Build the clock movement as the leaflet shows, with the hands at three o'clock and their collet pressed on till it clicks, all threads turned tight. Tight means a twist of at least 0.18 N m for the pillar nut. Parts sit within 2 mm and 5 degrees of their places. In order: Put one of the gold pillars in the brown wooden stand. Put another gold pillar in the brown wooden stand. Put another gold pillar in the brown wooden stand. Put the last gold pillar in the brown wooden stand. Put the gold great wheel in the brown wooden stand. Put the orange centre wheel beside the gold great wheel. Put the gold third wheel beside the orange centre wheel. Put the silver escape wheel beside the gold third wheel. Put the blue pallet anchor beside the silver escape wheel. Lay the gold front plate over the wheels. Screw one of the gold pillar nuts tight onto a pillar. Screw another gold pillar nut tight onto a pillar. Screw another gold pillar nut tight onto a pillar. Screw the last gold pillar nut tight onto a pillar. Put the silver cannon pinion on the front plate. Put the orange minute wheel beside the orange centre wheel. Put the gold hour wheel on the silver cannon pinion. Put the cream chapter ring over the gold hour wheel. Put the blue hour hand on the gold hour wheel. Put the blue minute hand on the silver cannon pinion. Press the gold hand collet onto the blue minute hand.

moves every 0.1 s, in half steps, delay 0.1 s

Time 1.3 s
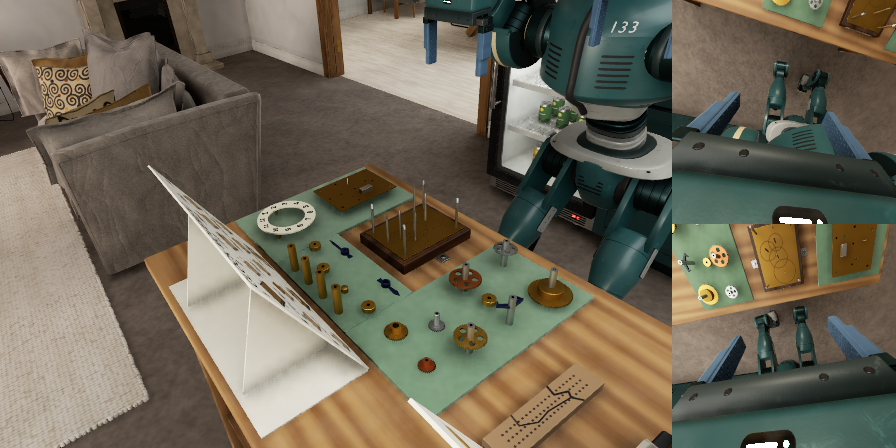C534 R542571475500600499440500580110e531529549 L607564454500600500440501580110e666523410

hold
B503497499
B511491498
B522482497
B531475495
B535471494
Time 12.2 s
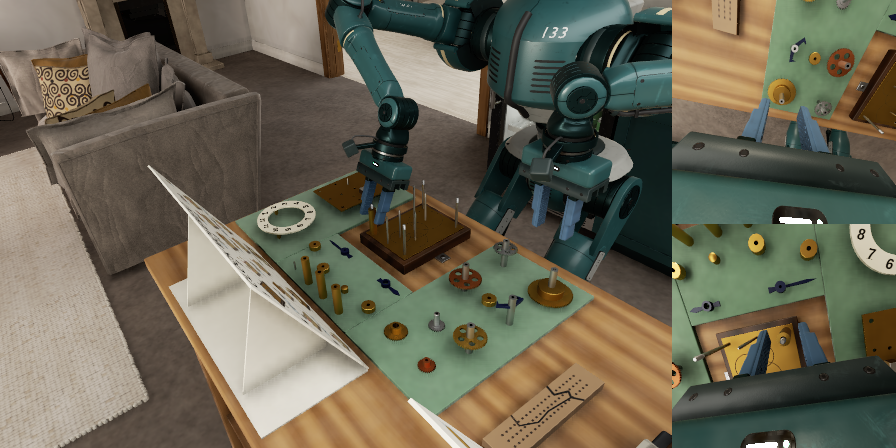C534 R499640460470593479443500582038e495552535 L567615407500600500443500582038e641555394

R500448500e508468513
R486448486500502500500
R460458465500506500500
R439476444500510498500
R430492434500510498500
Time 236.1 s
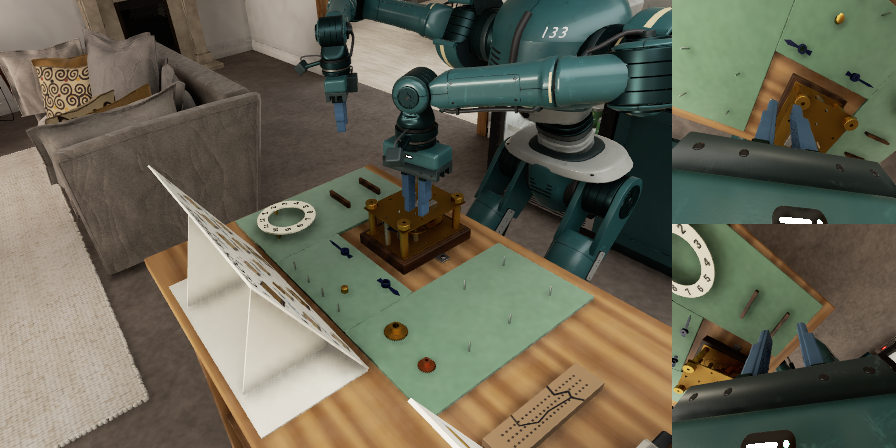C534 R485616524500600500509500600034e497560599 L519622434499600497425502566019e587557405

L492532388496474503500e518520484
L495536386496474503500e514518488
L494538390496476503500
L494542392496476503500
L494546394496474503500
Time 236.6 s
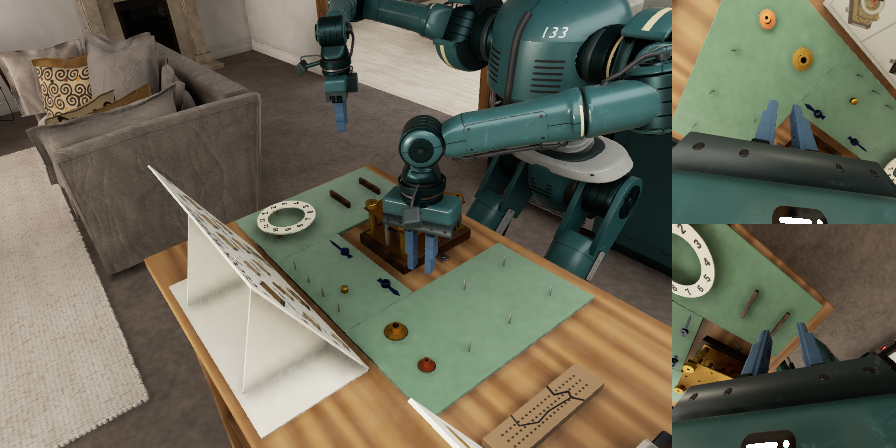C534 R485616524500600500509500600034e497560599 L516631404498600494412501548019e591563401

L493550398496474503500
L495552413498478504500
L496552435498482504500
L497538463498488502500
L496518487
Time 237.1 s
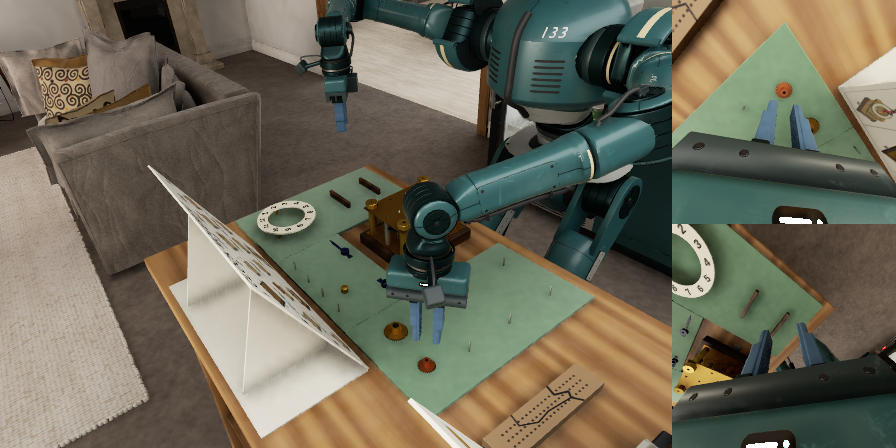C534 R485616524500600500509500600034e497560599 L515643381497600491404500530019e588573401

hold
hold
hold
L500500500
L500508500500500500511
L500522500
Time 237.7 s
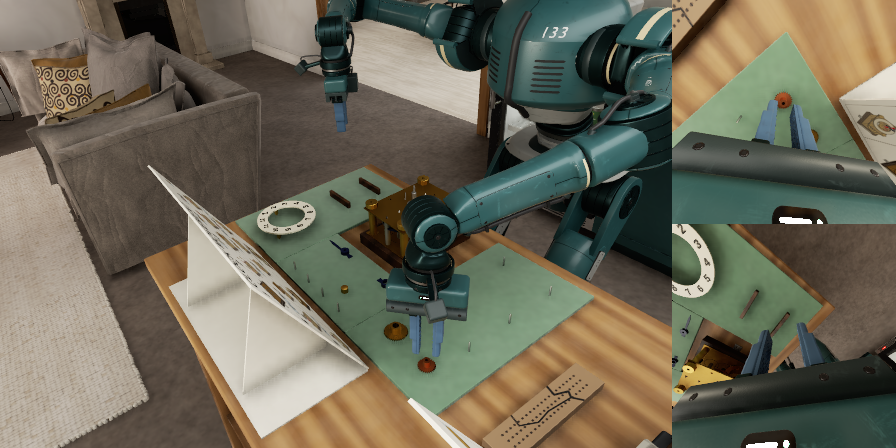C534 R485616524500600500509500600034e497560599 L514646378497599490404500526019e587575402

L500534500
L500536500
L500526500
L500512500
L500502500
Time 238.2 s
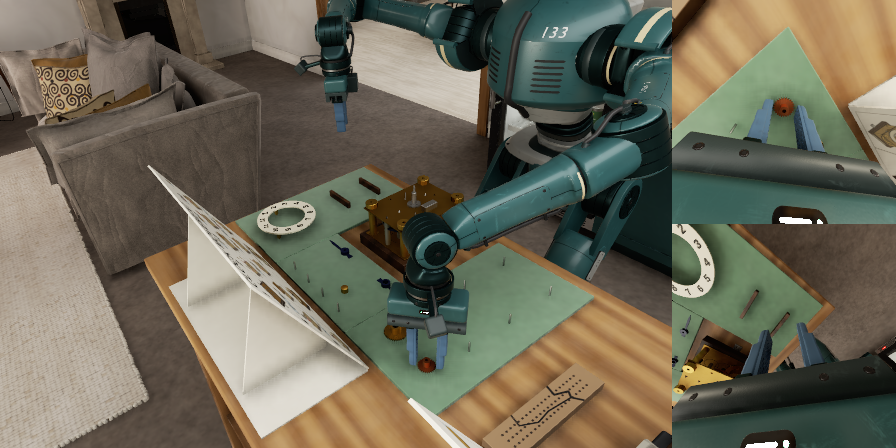C534 R485616524500600500509500600034e497560599 L515653378497600490404500526030e586579403

hold
L500500500
L500500500500498500470
hold
hold
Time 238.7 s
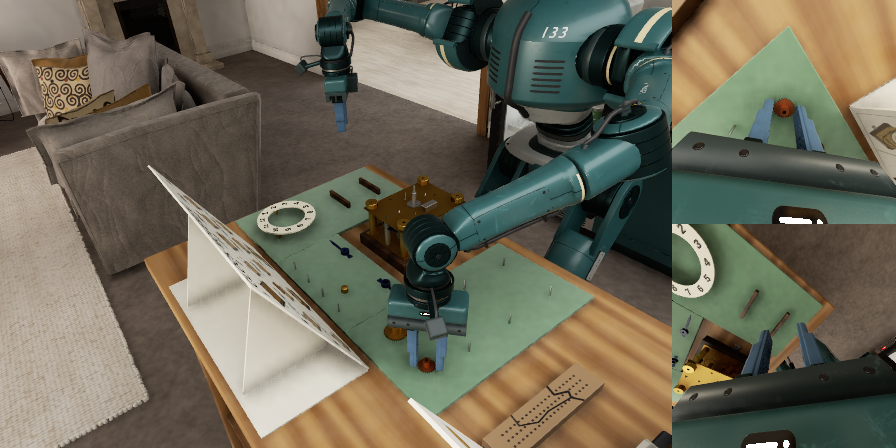C534 R485616524500600500509500600034e497560599 L515654378497599490403500526028e586579403

hold
hold
hold
L500492500
L500480500
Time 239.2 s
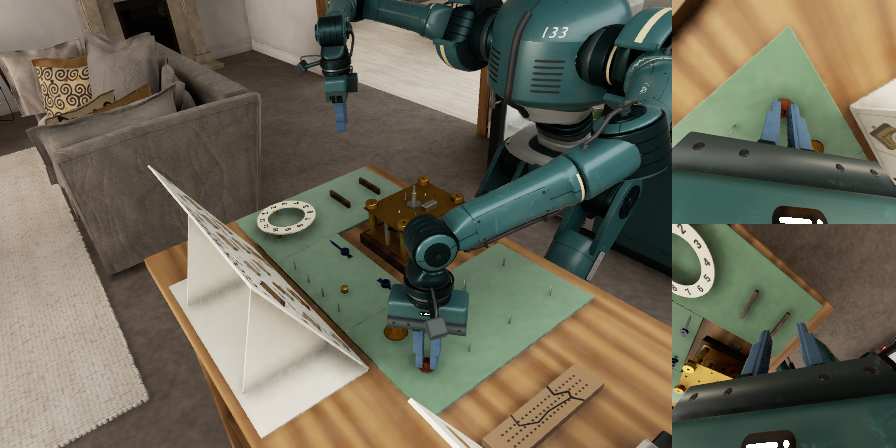C534 R485616524500600500509500600034e497560599 L515654378497599490403500525011e586579403

L500460516500498502500
L500442544500492500500
L501434571500486500500
L499440587500484500500e508450499
L500450593502482498500e503456504
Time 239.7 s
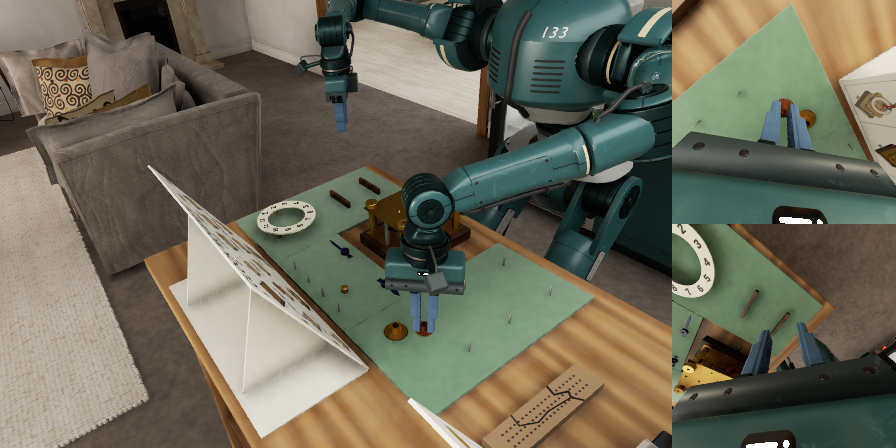C534 R485616524500600500509500600034e497560599 L515643386497599490402499520011e589571401

L502456597502482498500e499460508
L501458599502484500500
L501458603500484500500
L501462601500484498500
L501464603502484498500
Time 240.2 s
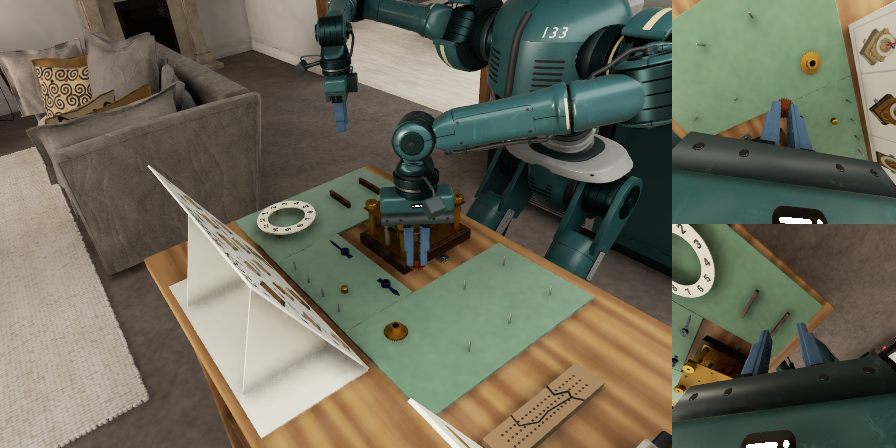C534 R485616524500600500509500600034e497560599 L516630415499599489400500504011e589561403

L501466603502484500500
L501468603500484500500
L503472605500484500500
L501472605502484500500e465472540
L501478603502484500500e464470546
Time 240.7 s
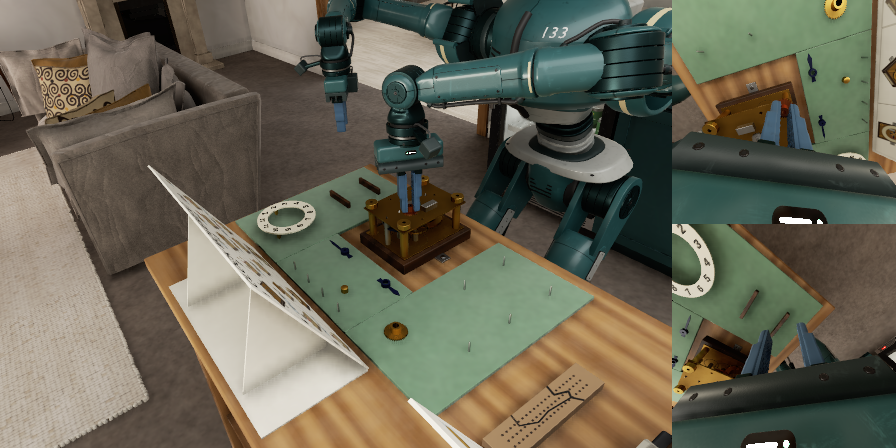C534 R485616524500600500509500600034e497560599 L516621442501599489401500489011e582554410

L500482607500484500500e459480549
L501496601500484500500e460492547
L501512587500486500500e462500543
L501532557500490500500e472508531
L501544526
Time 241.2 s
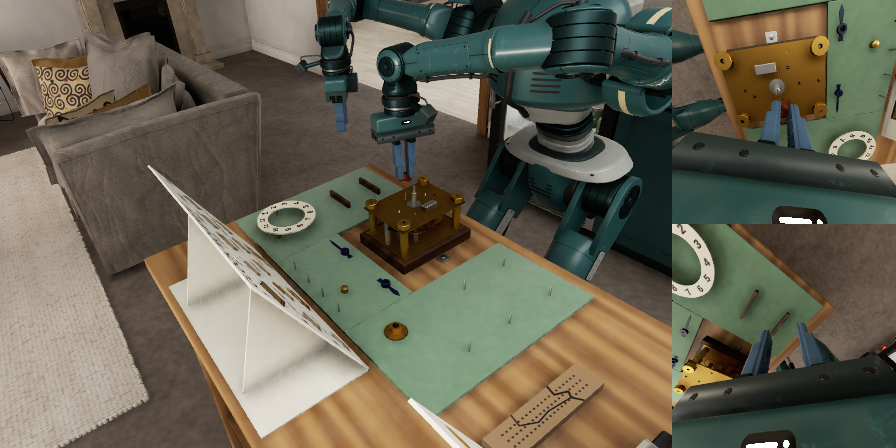C534 R485616524500600500509500600034e497560599 L517620467502599489403500475011e572550422

L501540504
L500520498502500500500
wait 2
L500500500
L500502500
L500506500
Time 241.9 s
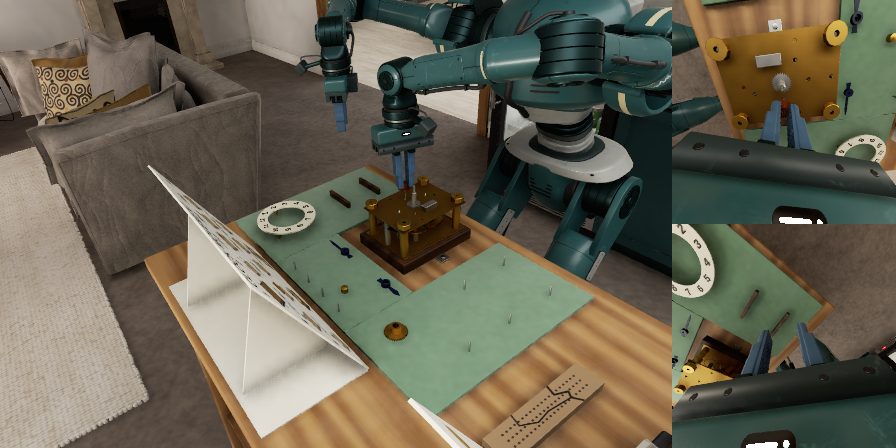C534 R485616524500600500509500600034e497560599 L517627468503599490403500474011e569553424

L500514498
L500522498
L500520500
L500510502
hold
